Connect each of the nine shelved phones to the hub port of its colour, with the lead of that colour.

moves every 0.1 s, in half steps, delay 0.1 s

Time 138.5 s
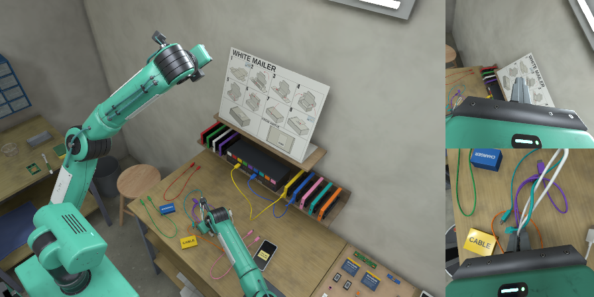C544 R474813444468589533573501568003e528770342 L481615459520547586581443512000e399650412

R523504470482506484500
R529504458486504488500
R535502450489504491500
R537502446490506493500
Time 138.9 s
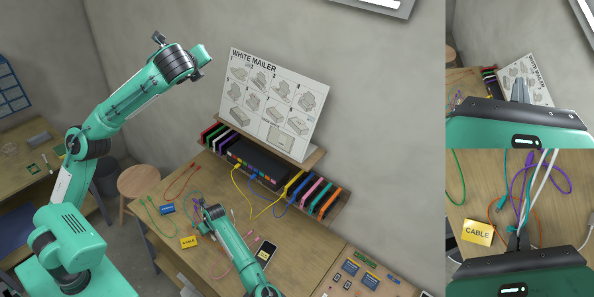C544 R479814438482596522576500565003e529765343 L481615459520547586581443512000e399650412

R537502446492506494500
R538502447492504494500
R538502447492504494500
R532500453492504494500
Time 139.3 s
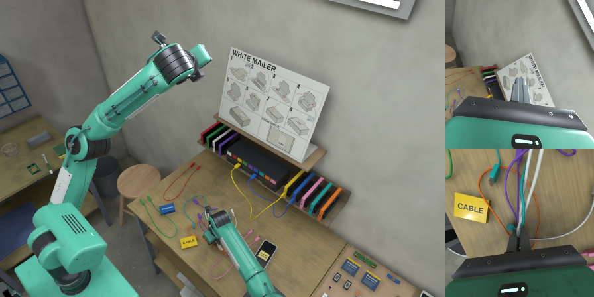C544 R488814426487598516578500562003e534763334 L481615459520547586581443512000e399650412

R528500460492504494500
R519502471496504496500
R512502481497502497500
R505500490
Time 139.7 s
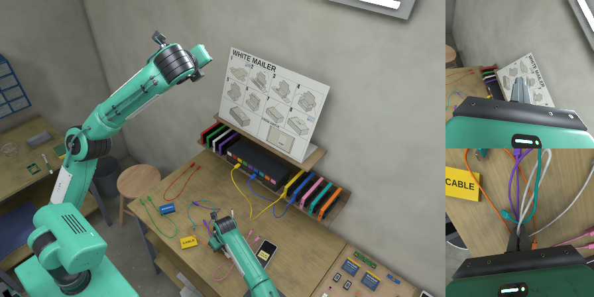C544 R494814417491599512580500560003e537761326 L481615459520547586581443512000e399650412

hold
hold
hold
hold
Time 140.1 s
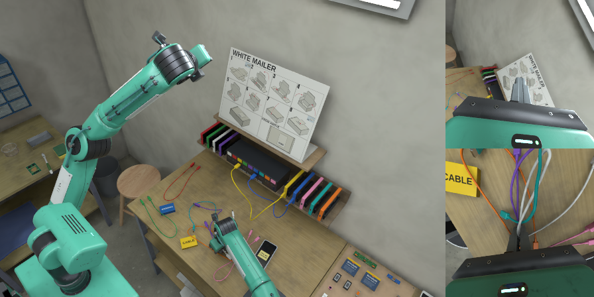C544 R495814416492599511580500560003e537761326 L481615459520547586581443512000e399650412

hold
hold
hold
hold
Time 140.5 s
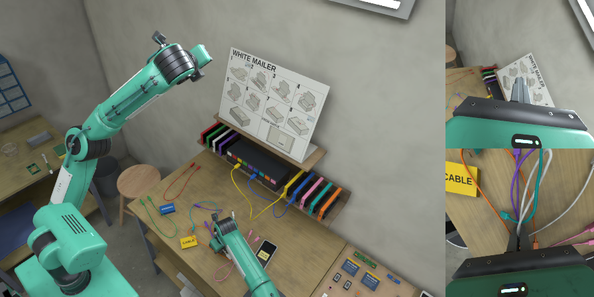C544 R495814416492599511580500560003e537761326 L481615459520547586581443512000e399650412

hold
R497500500500500500524
hold
hold
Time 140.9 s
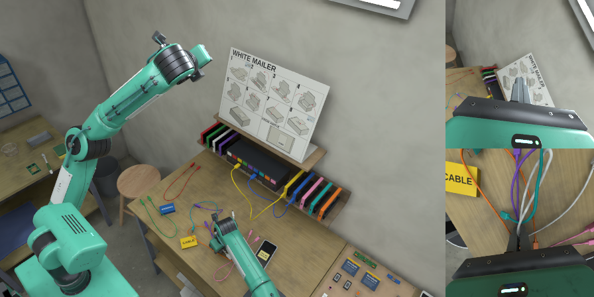C544 R495814416492599511580500560003e537761326 L481615459520547586581443512000e399650412

hold
hold
R497496500
R497488500
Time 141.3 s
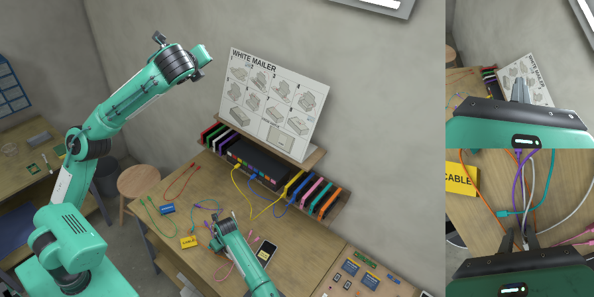C544 R495814416491599511580500560027e537761326 L481615459520547586581443512000e399650412

R497472500
R499452499
R500432494
R502422484500500500517
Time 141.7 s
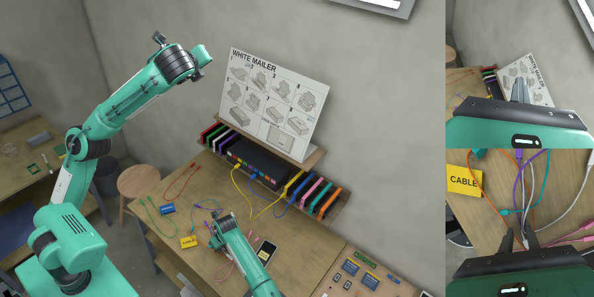C544 R495809416491599511580500560027e538758326 L482615459520547586581443512000e399650412

R504420469
R507422455
R510426444
R512434437
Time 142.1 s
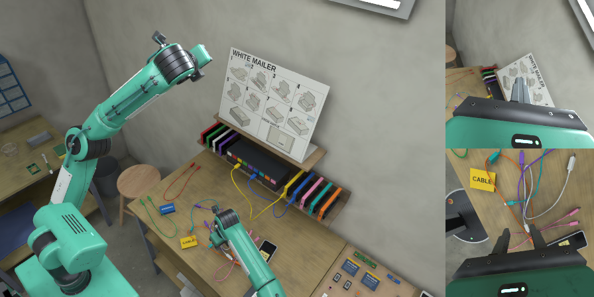C544 R496791410491599512580500560044e541750321 L481615459520547586581443512000e399650412

R509444442
R507456455
R505470470
R500482483
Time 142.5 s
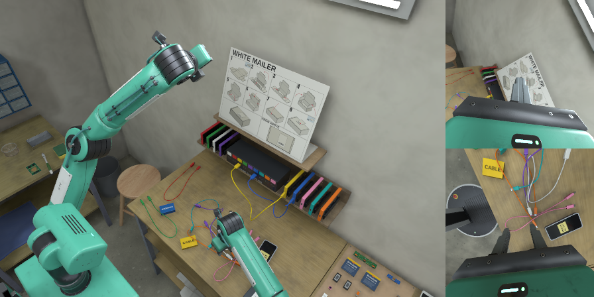C544 R499779397491599512580500560044e543744310 L481614459520547586581443512000e399650412

R499492493
hold
hold
R502492496503502500500 L499510499500500500540
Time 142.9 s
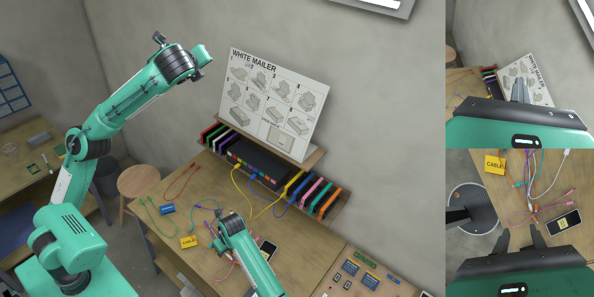C544 R499777395491599512580500560044e544743308 L481615459520547586581443512000e399650412

R507482490507502504500 L502526496500502503540
R516470482514502509500 L507548493501504504534
R525458474519504512500e502492421 L514568492500506506500
R532448467525506515500 L519586491500508508500
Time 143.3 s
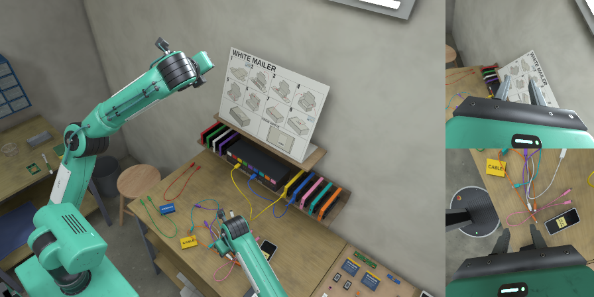C544 R501773393488598517581499559044e544743301 L483621458521547586583444510042e396650417

R536440463528506518500 L523596489500508508500e486514549
R539438460528506518500 L523600489500508508500e493516542
R539438460529506516506 L522602488500508508500e500520538
R538438461529506516500 L523602489500508508500e509524536
